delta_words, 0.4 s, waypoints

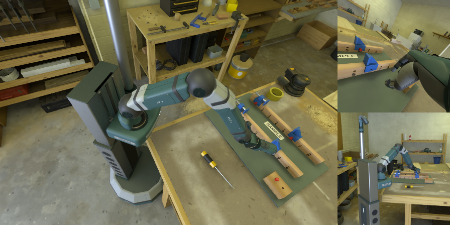R 548 800 346, 41 90 13, 83 -31 -46, 18, tips 15 24 124, 15 70 126, 6 43 74. Base. Camera 915, 4 81 58, 100 -5 0

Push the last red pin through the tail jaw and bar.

R right 19 down 3 near 68 tipaway 24 cw 20 tipright 12 open 1t500500500i500500500m500500500 B500500500
